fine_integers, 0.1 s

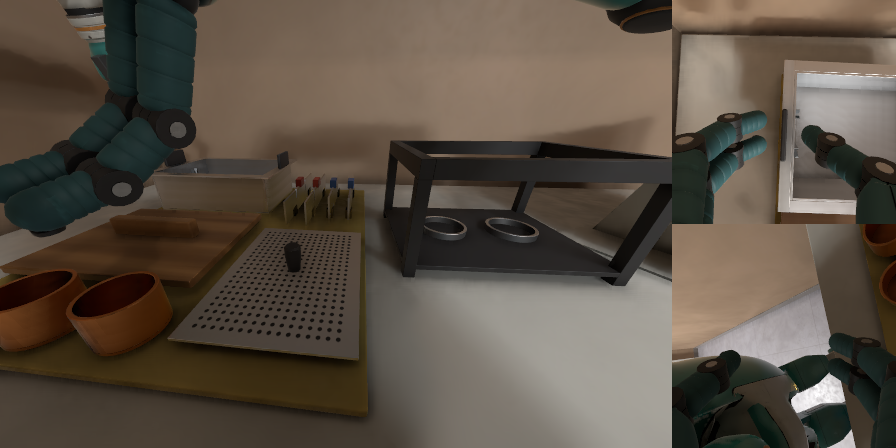R 266 93 183, -41 59 -70, 67 -32 -67, 72, tips 0 -45 146, 12 44 147, -12 44 147. L 747 234 154, 41 -12 -91, -30 -96 0, 28, tips 0 23 145, 12 -22 146, -12 -22 146. Base. Camera 191 -17 176, 89 -17 -43, -19 -98 0
26609,9276,18263,-20667,-11096,1139,7162,0,-4465,14576,1152,4406,14675,-1151,4408,14675,74687,23363,15443,29749,-4504,6640,2782,0,2305,14542,1152,-2187,14630,-1152,-2187,14630,0,0,0

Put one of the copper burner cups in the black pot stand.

29103,8398,16151,-21459,-13869,-422,7178,0,-4527,14608,1152,4433,14676,-1151,4433,14676,74683,23361,15440,29747,-4504,6641,2840,0,2354,14567,1152,-2223,14640,-1152,-2224,14640,-1,1,0
